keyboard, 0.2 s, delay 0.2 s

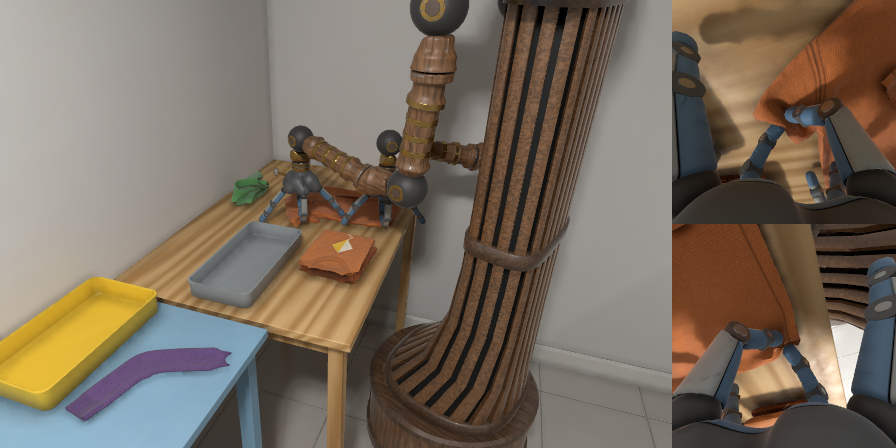R 174 766 1456, 0 100 0, 7 0 -100, 7, tips 0 -16 174, 133 0 168, 0 11 171, -133 0 167. L -101 765 1479, 0 100 0, -18 0 98, 7, tips 0 16 174, 135 0 167, 0 -11 171, -136 0 165. Base. Camera 1580, 1 47 88, 100 -2 0

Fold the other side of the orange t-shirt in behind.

R> d1 f1 z10 thumb 0 -2 2 index -5 0 3 middle 0 3 2 ring 4 0 2 L> d1 f3 z12 thumb 0 2 2 index 3 0 -3 middle 0 -3 2 ring 4 0 3
